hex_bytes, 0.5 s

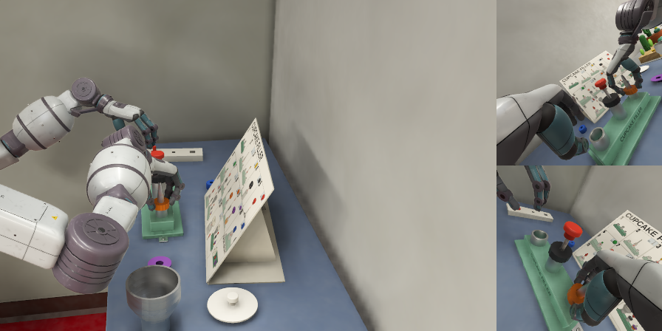R -231 819 1369, 0 100 1, 73 0 68, 39, tips 21 28 153, 34 88 154, 9 88 154. L -322 755 1615, 44 89 -14, -85 46 26, 37, tips 21 -29 153, 34 -86 155, 9 -86 155. Base. Camera 914, 1 45 89, 100 -3 0

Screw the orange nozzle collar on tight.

8077F8807809801F63CD980C84B7E07FC7D17F38007E17F2800800800800800800B15800800800800800800800800800800800800
